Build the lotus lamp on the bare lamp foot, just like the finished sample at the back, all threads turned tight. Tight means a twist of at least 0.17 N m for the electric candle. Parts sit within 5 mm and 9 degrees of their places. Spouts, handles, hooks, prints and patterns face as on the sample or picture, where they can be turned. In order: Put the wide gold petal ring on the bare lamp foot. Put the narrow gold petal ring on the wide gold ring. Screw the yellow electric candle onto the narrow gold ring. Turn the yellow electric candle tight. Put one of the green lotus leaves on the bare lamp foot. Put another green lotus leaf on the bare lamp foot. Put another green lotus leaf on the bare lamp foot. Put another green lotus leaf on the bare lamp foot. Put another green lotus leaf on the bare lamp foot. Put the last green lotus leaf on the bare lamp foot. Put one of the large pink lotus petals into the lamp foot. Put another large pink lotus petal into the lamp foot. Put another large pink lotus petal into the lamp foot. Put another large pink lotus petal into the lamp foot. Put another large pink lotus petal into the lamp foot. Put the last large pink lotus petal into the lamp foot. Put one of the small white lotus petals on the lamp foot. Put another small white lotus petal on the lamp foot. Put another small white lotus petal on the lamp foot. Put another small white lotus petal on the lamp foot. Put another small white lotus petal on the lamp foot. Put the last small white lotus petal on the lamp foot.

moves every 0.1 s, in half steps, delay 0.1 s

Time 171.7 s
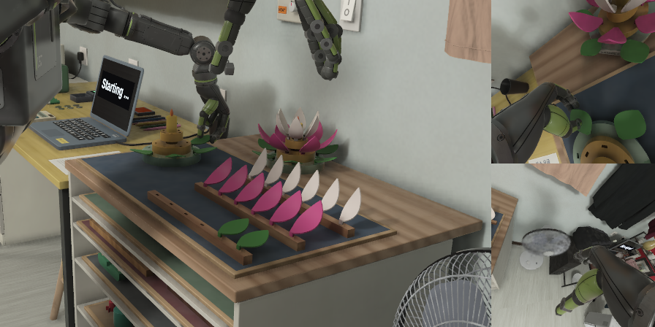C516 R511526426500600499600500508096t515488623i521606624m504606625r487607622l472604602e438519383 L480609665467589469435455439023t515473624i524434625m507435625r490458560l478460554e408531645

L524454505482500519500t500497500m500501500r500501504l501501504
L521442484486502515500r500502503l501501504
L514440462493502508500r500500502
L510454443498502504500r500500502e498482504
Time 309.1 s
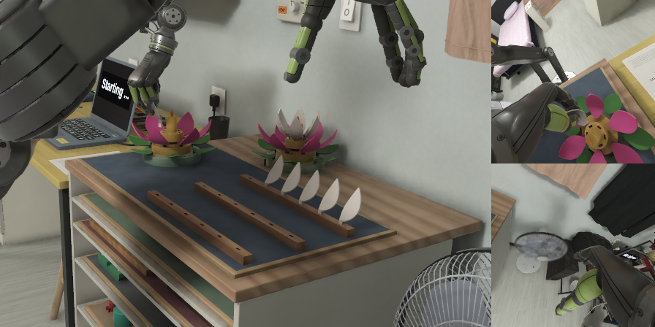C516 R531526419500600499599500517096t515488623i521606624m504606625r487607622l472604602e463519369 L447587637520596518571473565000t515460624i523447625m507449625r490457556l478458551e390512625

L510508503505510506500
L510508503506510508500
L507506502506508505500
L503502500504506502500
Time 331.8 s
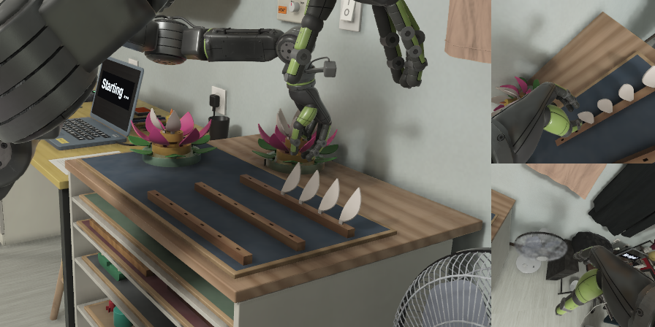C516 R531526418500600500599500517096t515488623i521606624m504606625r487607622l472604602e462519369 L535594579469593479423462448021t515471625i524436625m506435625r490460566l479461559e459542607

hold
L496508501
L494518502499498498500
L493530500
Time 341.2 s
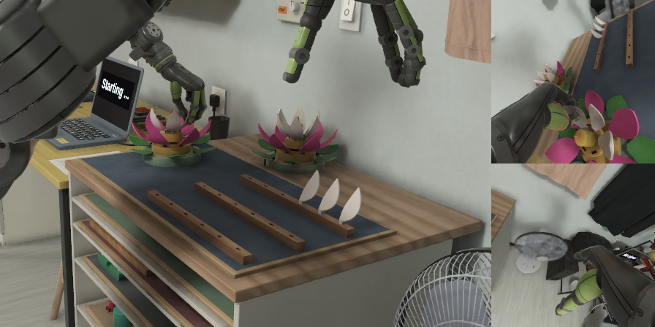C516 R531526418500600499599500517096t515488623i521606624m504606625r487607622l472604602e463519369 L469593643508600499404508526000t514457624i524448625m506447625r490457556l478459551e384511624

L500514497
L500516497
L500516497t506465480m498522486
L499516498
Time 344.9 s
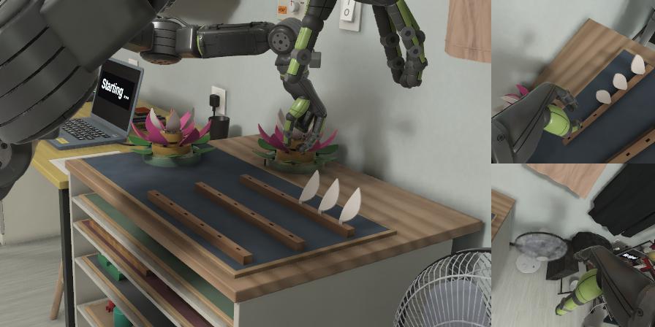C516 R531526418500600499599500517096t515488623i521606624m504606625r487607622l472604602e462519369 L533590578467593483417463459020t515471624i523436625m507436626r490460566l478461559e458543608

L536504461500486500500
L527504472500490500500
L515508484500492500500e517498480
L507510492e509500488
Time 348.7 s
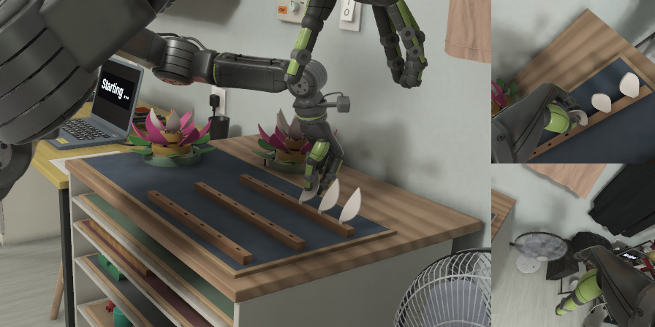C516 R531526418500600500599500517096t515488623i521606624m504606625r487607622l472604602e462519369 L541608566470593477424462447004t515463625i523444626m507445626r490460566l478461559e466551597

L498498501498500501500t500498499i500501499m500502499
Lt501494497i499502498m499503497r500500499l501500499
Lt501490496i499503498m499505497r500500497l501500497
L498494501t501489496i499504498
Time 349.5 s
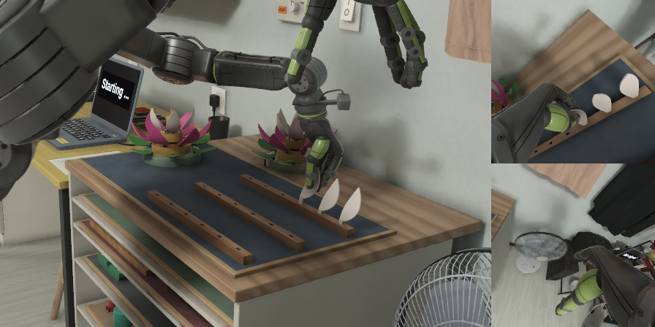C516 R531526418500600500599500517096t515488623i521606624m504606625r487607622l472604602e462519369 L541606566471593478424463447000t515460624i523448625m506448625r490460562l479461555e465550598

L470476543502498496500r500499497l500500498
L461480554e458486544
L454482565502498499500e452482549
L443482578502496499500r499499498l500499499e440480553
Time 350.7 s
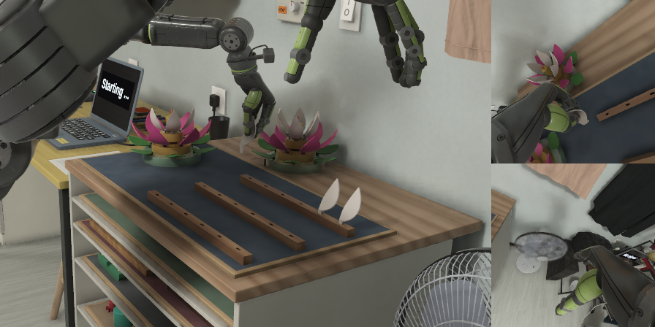C516 R531526418500600499599500517096t515488623i521606624m504606625r487607622l472604602e462519369 L506592617477595481426470440000t515460624i523448625m507448625r490457556l478458551e423535626

L430474600502496499500
L432476596502496499500
L434478592502496499500
L437480580502496499500
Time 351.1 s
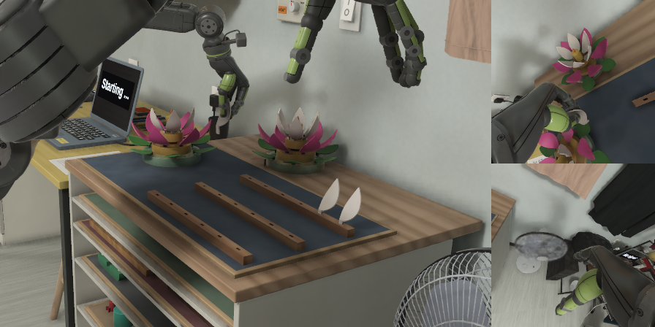C516 R531526419500600499599500517096t515488623i521606624m504606625r487607622l472604602e463519369 L490586642479596481428472437000t515460624i523448625m507448625r490457556l478458551e404522628

L440484563
L437494542502498499500
L434502522
L443506508502498499500
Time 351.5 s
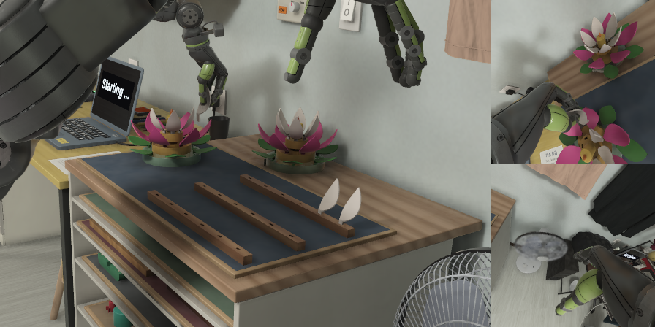C516 R531526419500600499599500517096t515488623i521606624m504606625r487607622l472604602e463519369 L476585654480596482429473435000t515460624i523448625m507448625r490457556l478458551e394513627

L457508502500498500500e471480492
L476508501
L492506499
hold
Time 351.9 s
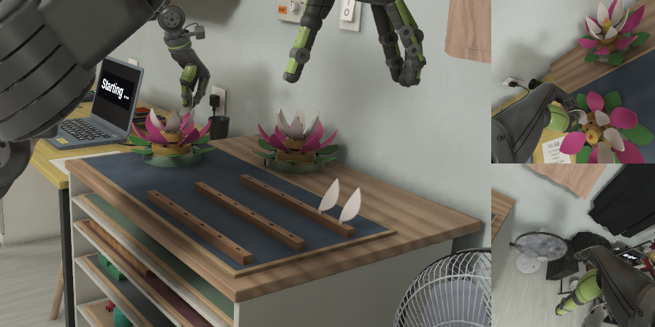C516 R531526419500600499599500517096t515488623i521606624m504606625r487607622l472604602e462519369 L468586656481596482429473434000t515460624i523448625m507448625r490457556l478458551e390510626

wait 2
L499498498
hold
L500498497t500491497i500503499
hold
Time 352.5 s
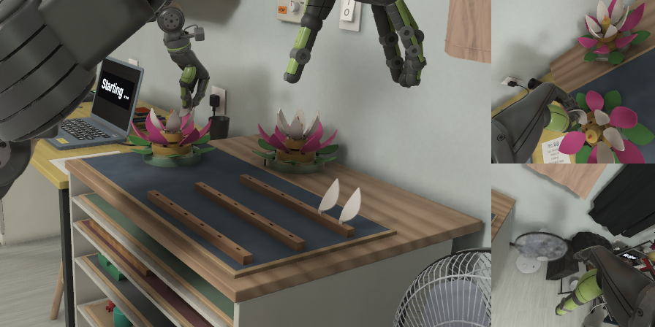C516 R531526419500600499599500517096t515488623i521606624m504606625r487607622l472604602e462519369 L468587655480596482429473435000t515460624i523448625m507448625r490457556l478458551e390510626

L500498497
hold
hold
hold
L499502498497502500500
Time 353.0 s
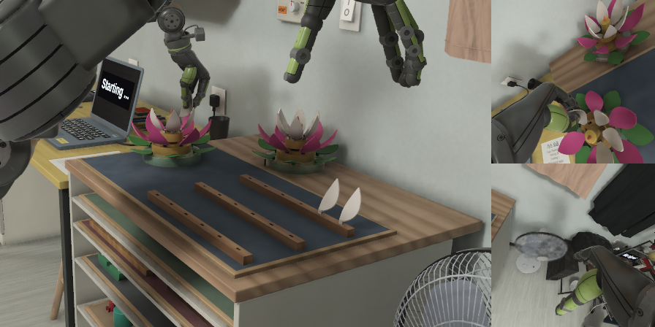C516 R531526419500600499599500517096t515488623i521606624m504606625r487607622l472604602e462519369 L469587655480596482429473435000t515460624i524448625m507448625r490457556l478458551e391511626

L499506498496504501500
L499506498496504501500
L497504500496502501500
L497500500497502500500
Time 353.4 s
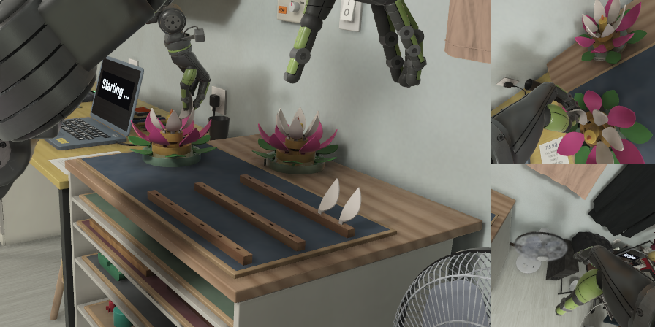C516 R531526419500600499599500517096t515488623i521606624m504606625r487607622l472604602e462519369 L469588655479596479428471437000t515460624i524448625m507448625r490457556l478458551e391511626

L499498498
hold
hold
hold
L498502497
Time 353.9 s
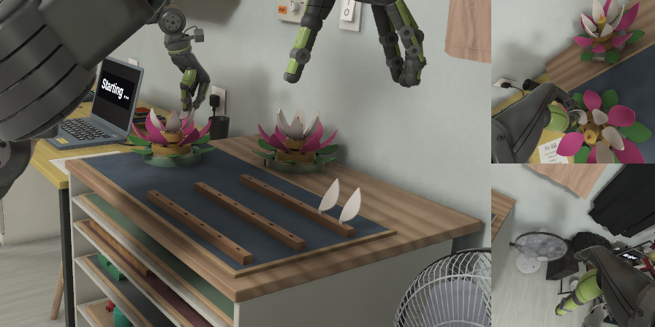C516 R531526419500600499599500517096t515488623i521606624m504606625r487607622l472604602e462519369 L468589655479595478428470438000t515460624i524448625m507448625r490457556l478458551e392512626

L498506497500502500500
L496508498
L497508500
L497506500502500499500
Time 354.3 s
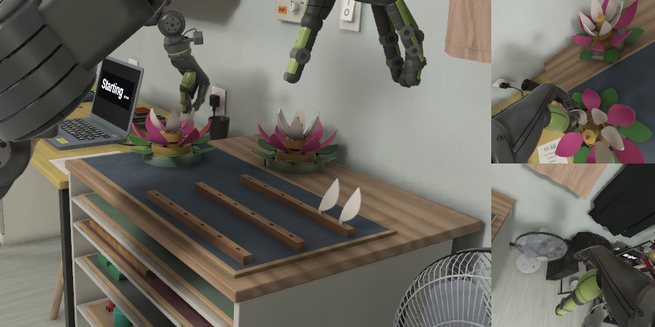C516 R531526419500600499599500517096t515488623i521606624m504606625r487607622l472604602e462519369 L468590655479595479427470439000t515460624i524448625m507448625r490457556l478458551e392512626

L497504500505500496500
L496504498508498491500
L495504496512498489500
L495502496507498492500
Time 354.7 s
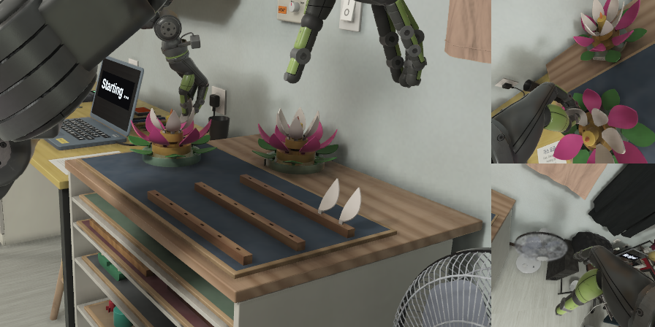C516 R531526419500600499599500517096t515488623i521606624m504606625r487607622l472604602e462519369 L468592655484597483426476437000t515460624i524447625m507448625r490457556l478458551e391510626

hold
L499502498
hold
hold
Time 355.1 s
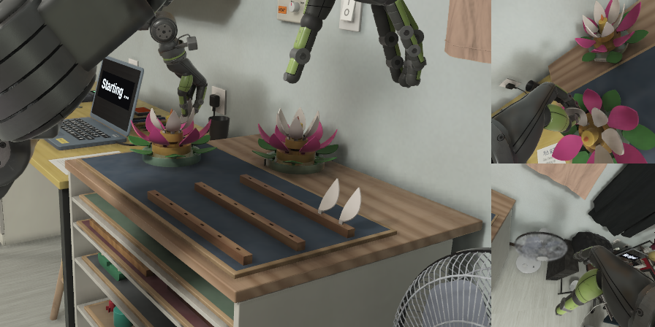C516 R531526419500600499599500517096t515488623i521606624m504606625r487607622l472604602e462519369 L468592655486598485426479436000t515460624i524447625m507448625r490457556l478458551e389509625

hold
L493502498516494491500t501487495i498505498m499508496
L488504494529488478500t503475488i497511495m498514492r500500501l500500501
L490504490526488478500t505464480i495518492m497520488
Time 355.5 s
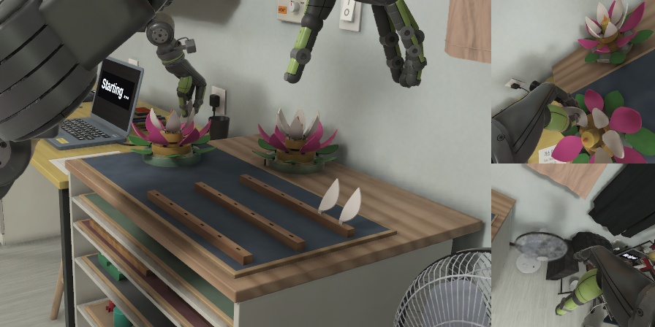C516 R531526419500600499599500517096t515488623i521606624m504606625r487607622l472604602e462519369 L468592655491599492427488432000t515459623i524447625m507448625r490457556l478458551e388508625

L494504489517492482500i495518491m497520487
L498506494512494486500m498521487r500500499
L498510497510494490500m498522486l500500499
L499512498507494492500
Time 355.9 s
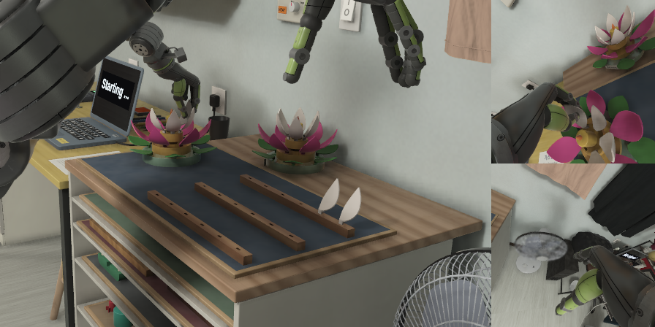C516 R531526418500600499599500517096t515488623i521606624m504606625r487607622l472604602e462519369 L467593654504600504431506428000t515457623i527449625m507447626r490457556l478458552e384505623

L500514497502494496500
L500516497
L500518500t506467481m498523485
L500518500
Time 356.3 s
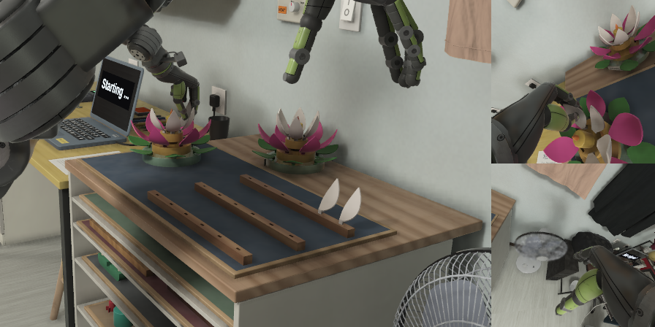C516 R531526418500600500599500517096t515488623i521606624m504606625r487607622l472604602e462519369 L467594654506600506434509426000t514457623i527449625m506446626r490457556l478458551e384506623

L500516500
hold
hold
Li492518491m497524484
hold
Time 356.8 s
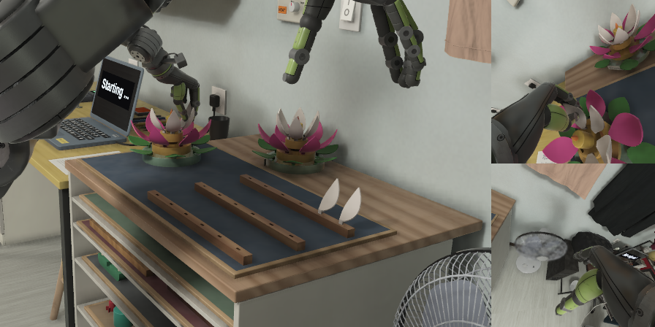C516 R531526418500600500599500517096t515488623i521606624m504606625r487607622l472604602e462519369 L467595654506600506434509426000t515457623i527449625m507446626r490457556l478458551e384507623

hold
Lt507470483m497523485
L498512501t504484493i498509496m499512493
L498510501t500501500i501500500m500500501
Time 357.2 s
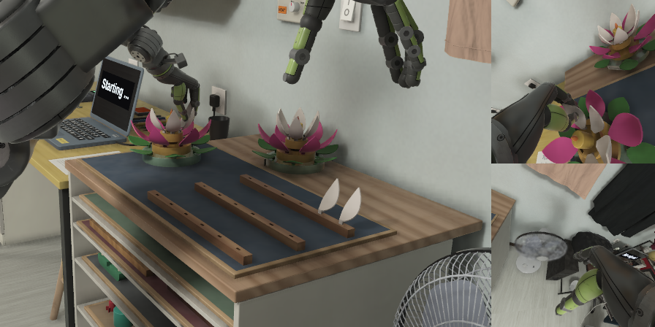C516 R531526418500600500599500517096t515488623i521606624m504606625r487607622l472604602e462519369 L467595654506600506434509426000t514457622i523447625m507446626r490457556l478458551e384507623

L497506500t500503500i501498500m500498500
L497502500t500505500i500497499m500496499
Lt500512501i501490500m500489498r500501502l501501502
L498498501498500501500t501515502i500489500m499490498r500501504l500501503
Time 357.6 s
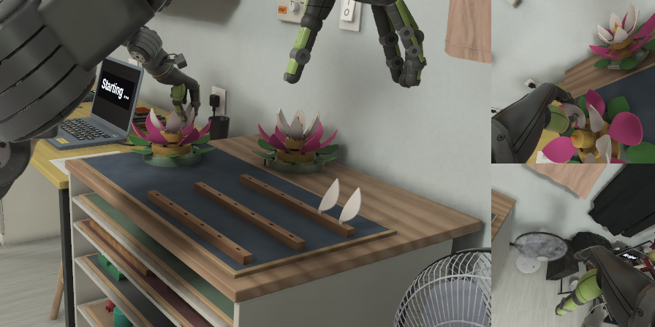C516 R531526418500600499599500517096t515488623i521606624m504606625r487607622l472604602e462519369 L467595654506600506434508426003t514460622i524443625m507442626r490457556l478458551e384507623

L502490503493504508500i500493500m499495499r500503505l501503504
L506482505487506512500t501503501i499499500r500501506l501501505
L510476507482508519500m500502500
L513468508475510524500r500499503l500500503
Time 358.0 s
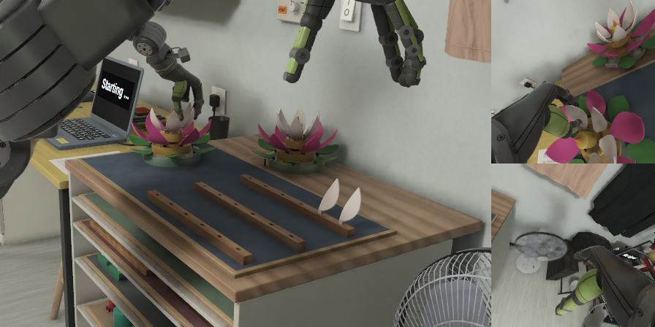C516 R531526419500600499599500517096t515488623i521606624m504606625r487607622l472604602e463519369 L468593655499600499431499427022t515472624i524435625m506435625r490460562l479461556e385506623

L515456504472510526500r500500502
L516444495474508525500r500500502l500500502
L520442483483506518500
L526448471490504510500r500500501
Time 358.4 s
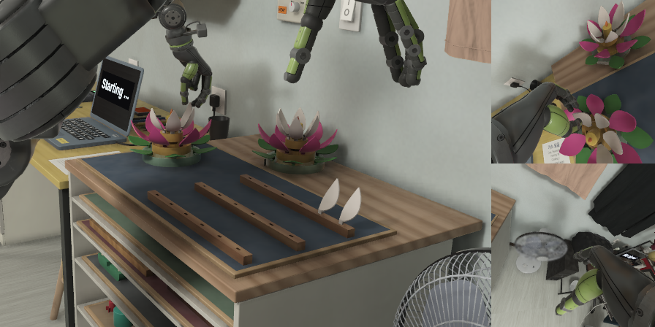C516 R531526419500600499599500517096t515488623i521606624m504606625r487607622l472604602e462519369 L471583655480596481430473434020t515471624i523436625m506436625r490459565l478461559e391509626

L532470459
L540494447500502503500
L551506434
L561508424500504500500
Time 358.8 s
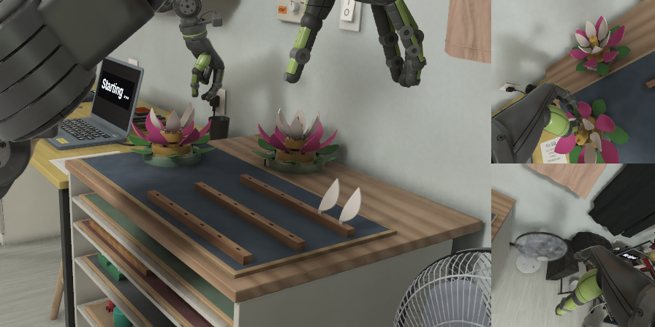C516 R531526419500600499599500517096t515488623i521606624m504606625r487607622l472604602e462519369 L479578645476595479430468436020t515471624i523436625m506436625r490459566l478461559e396514627

L569510416498504501500
L574512409498504501500
L575512406500504500500
L575512404498504501500e589554488
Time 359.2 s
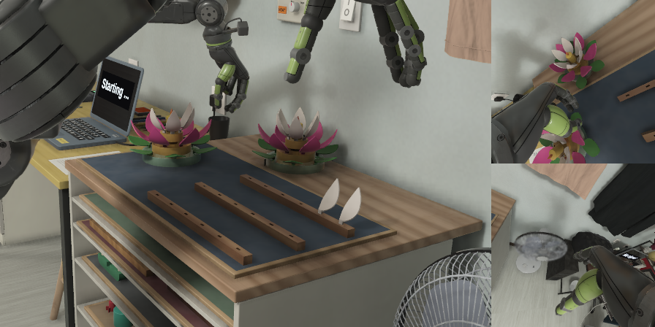C516 R531526419500600499599500517096t515488623i521606624m504606625r487607622l472604602e462519369 L494581625475594478428467439020t515471624i523436625m506436625r490459566l478461559e409526628

L576512405498504501500e596546481
L576512405500506500500
L576512405498506501500
L576512405498504501500
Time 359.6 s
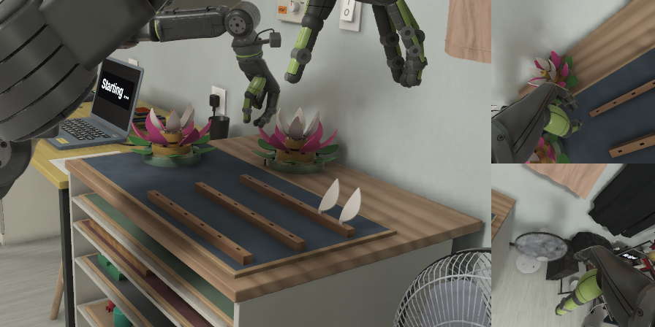C516 R531526418500600499599500517096t515488623i521606624m504606625r487607622l472604602e462519369 L512584604473594479426466442020t515471624i523436625m506436625r490459566l478461559e430537624

L576512405500504500500
L576512405498504501500
L575510406498504501500e592512436
L573512408500504500500e586506431
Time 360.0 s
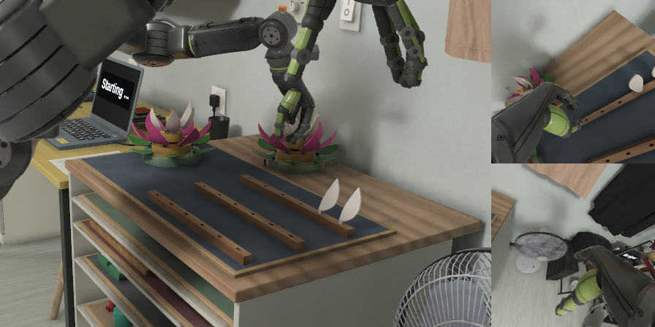C516 R531526418500600499599500517096t515488623i521606624m504606625r487607622l472604602e462519369 L529587583471593478425464445020t515471624i523436625m506436625r490459566l478461559e452544612

L568510414500504500500e576504428
L564508422497504500500e567498430
L554508435499504498500
L542506446
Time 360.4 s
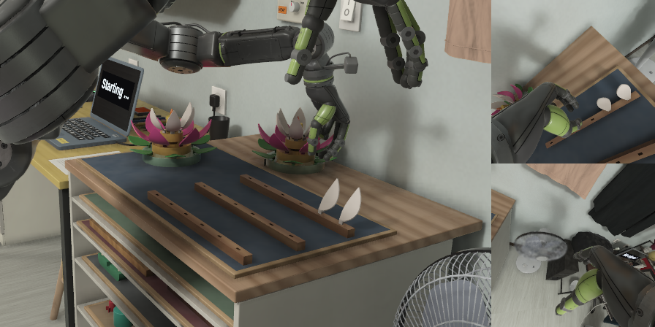C516 R531526418500600499599500517096t515488623i521606624m504606625r487607622l472604602e462519369 L544590564469593479424463447020t515471624i523436625m506436625r490459566l478461559e469545597

L532504459500502500500
L524504469
L516508481
L508512491499500498500
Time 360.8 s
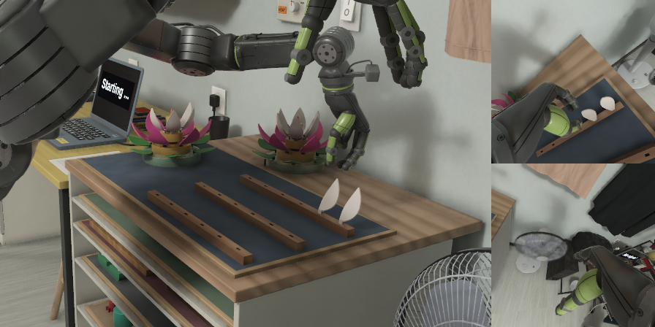C516 R531526418500600500599500517096t515488623i521606624m504606625r487607622l472604602e462519369 L552592554469593480423463448020t515471624i523436625m506436625r490459566l478461559e477544585

L502510499
L497506500
L496502501
hold
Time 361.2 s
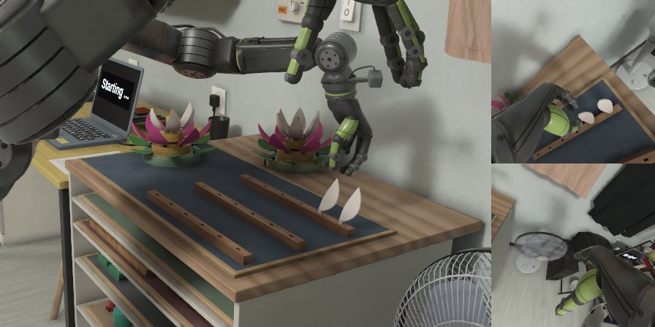C516 R531526418500600499599500517096t515488623i521606624m504606625r487607622l472604602e462519369 L552593554469593479423463448020t515471624i523436625m506436625r490459566l478461559e477545584

hold
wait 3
L498498504
L496498505
hold
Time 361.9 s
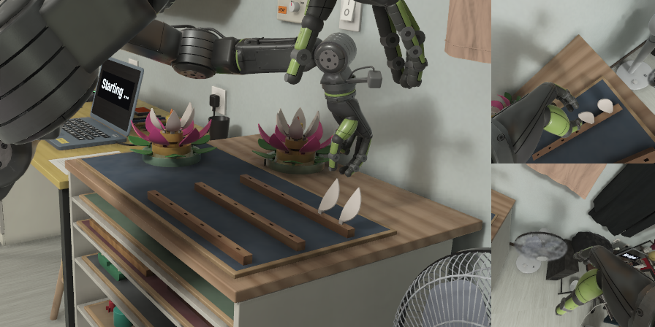C516 R531526418500600500599500517096t515488623i521606624m504606625r487607622l472604602e462519369 L552594555469593479423463448020t515471624i523436625m506436625r490459566l478461559e477545584

hold
hold
L496506501
L494516499500498500500
L493530500497498500500
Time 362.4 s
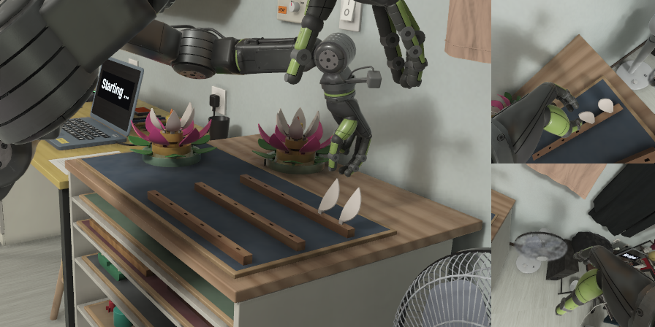C516 R531526418500600500599500517096t515488623i521606624m504606625r487607622l472604602e462519369 L552594554469593479423463448020t515471624i523436625m506436625r490459566l478461559e477545584

L493538500497498500500
L493538500
L493532498
L492526496
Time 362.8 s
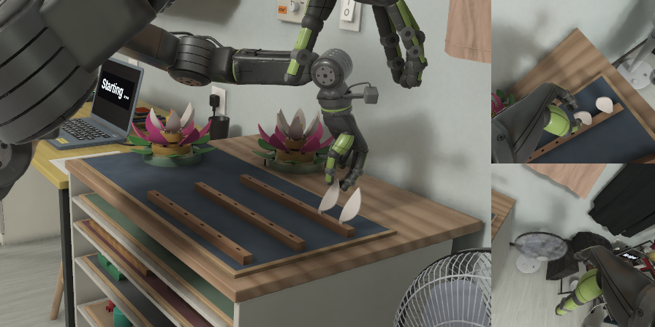C516 R531526418500600500599500517096t515488623i521606624m504606625r487607622l472604602e462519369 L551602554469592478424462448020t515471624i523436625m506436625r490459566l478461559e475549584

L492522496
L493514498
L494510499
hold
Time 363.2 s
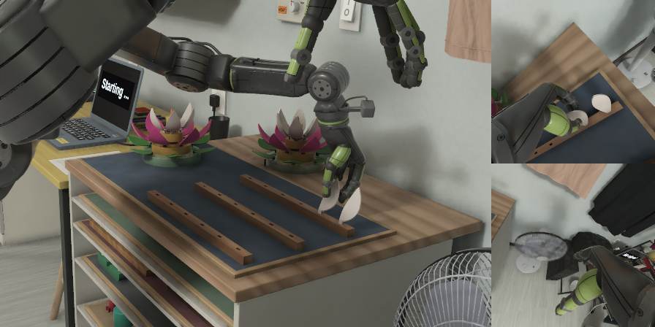C516 R531526418500600500599500517096t515488623i521606624m504606625r487607622l472604602e462519369 L550608553469592478424462448020t515471624i523436625m506436625r490459566l478461559e474552583

hold
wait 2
Lt500495500i500505500m500504500
hold
Lt500495500i500505500m500504500
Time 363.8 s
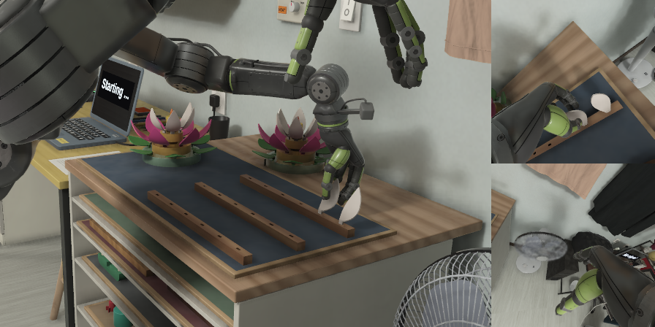C516 R531526418500600500599500517096t515488623i521606624m504606625r487607622l472604602e462519369 L550608553469592478424462448018t515470624i523437625m506437625r490459566l478461559e474552583

Lt500496500i500505500m500504500
Lt500496500i500505500m500504500
L498498501498498501500t500496500i500505500m500504500
Lt500496500i500506500m500504500
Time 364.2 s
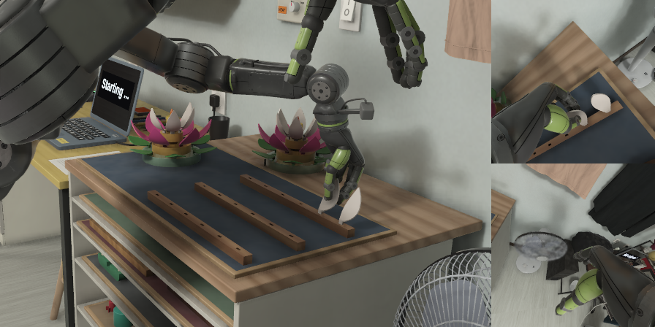C516 R531526418500600500599500517096t515488623i521606624m504606625r487607622l472604602e462519369 L550608553469592478424462448006t515464624i523443626m506442625r490459566l478461559e474552583

Lt500495500m500504500
L497498502t500500499m500505501
Lt500497499i500503499m500500499
L497496502t501492497i499504498m500501498r500500498l501500499
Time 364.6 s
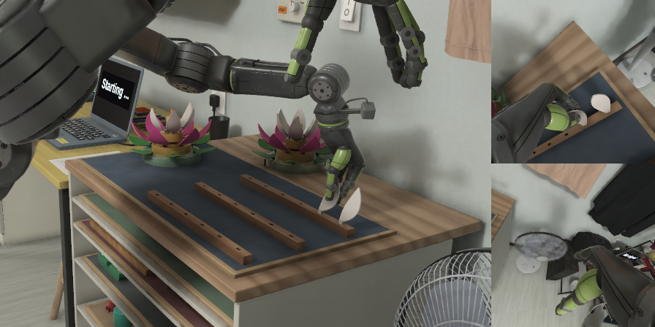C516 R531526418500600500599500517096t515488623i521606624m504606625r487607622l472604602e462519369 L550608553469592477424461447000t515461625i524448626m506447626r490459566l478461559e474552583

L498490501t501487496i499505498m499502498r500500497l501500497
L498476501502500496500m499503498
L495462504505500494500i498506497m500504498r500500497l501500497
L490460510504498495500r500500497
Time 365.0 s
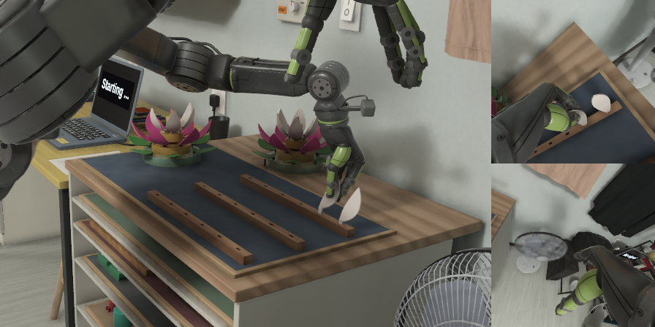C516 R531526418500600500599500517096t515488623i521606624m504606625r487607622l472604602e462519369 L550606553470593477424462447000t515459624i524448626m506447624r490459563l479461557e474551584

L485464516502496496500l500500498
L475474526502492499500i498506498r499500497l500500498e486490531
L465482536500488500500
L454482549500486500500t502490497r500499497l500499498
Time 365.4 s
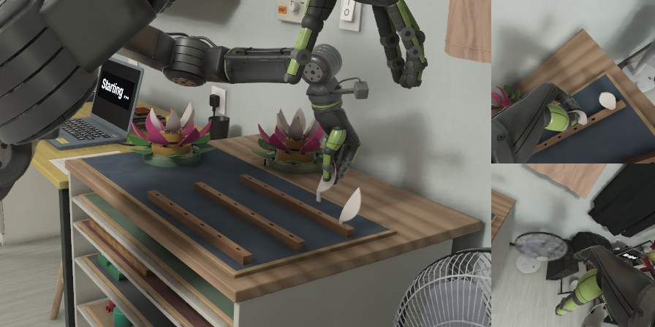C516 R531526418500600500599500517096t515488623i521606624m504606625r487607622l472604602e462519369 L547599556474594479425466444000t515459624i523448625m507447624r490460560l479461554e472549590

L446478561502482499500
L436476571502478499500
L427472580500474500500r500499498l500499499
L419472586501472502500
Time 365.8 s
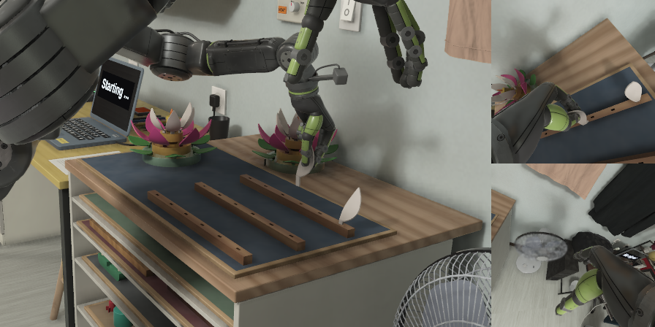C516 R531526418500600500599500517096t515488623i521606624m504606625r487607622l472604602e462519369 L536594569478595476433468433000t515459624i523448625m507447624r490459557l479460552e462549602

L417470590501472502500e424476565
L417468592502472499500r499499499l500499499
L417468592502470499500
L417470590501472502500
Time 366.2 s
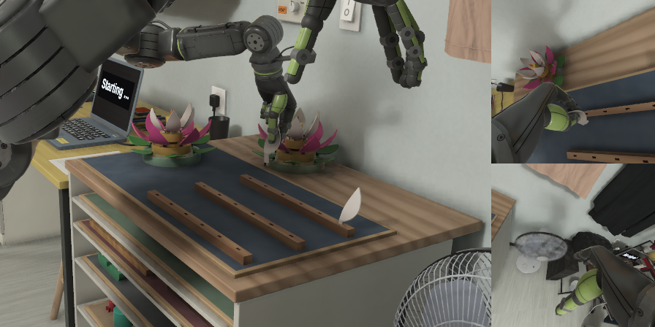C516 R531526418500600500599500517096t515488623i521606624m504606625r487607622l472604602e462519369 L518588589484595473449469420000t515459624i523448626m507447624r490458556l478458551e444545616

L417470590501472502500
L417468590501472502500
L417468590503470500500
L416468588503470500500
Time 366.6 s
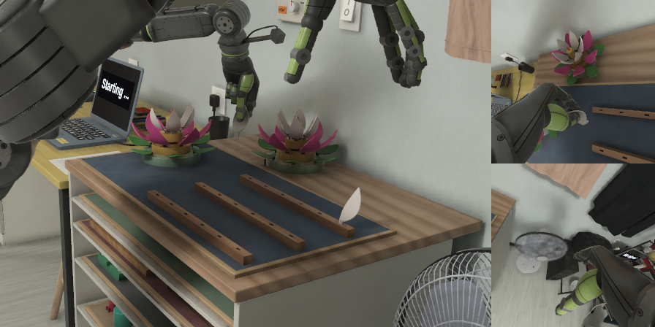C516 R531526418500600500599500517096t515488623i521606624m504606625r487607622l472604602e462519369 L501581609491595471468469410000t515459624i523448625m507447624r490457556l478458551e424536626

L418470587501472502500
L419468588501472502500
L419468588503472500500
L419470586503472500500
